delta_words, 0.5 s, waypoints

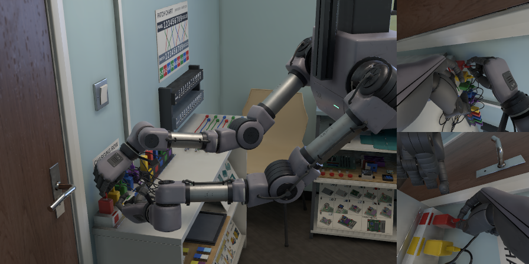R -311 678 1354, -44 87 24, -55 -5 -83, 0, tips 17 40 124, 21 55 122, 5 34 76, -11 32 67, -26 33 61. L -216 658 1318, -12 -19 97, 80 -61 -2, 13, tips 15 -27 108, 23 -66 109, 5 -43 74, -11 -40 66, -27 -38 60. Base. Camera 785, -1 34 94, 100 3 0

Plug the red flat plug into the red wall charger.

R right 4 down 19 away 1 tipaway 0 open 1t507535480i498474485m500500501r500499501l500499501 L right 1t500499500i500500500m500500500r500500500l500500500 B500500500
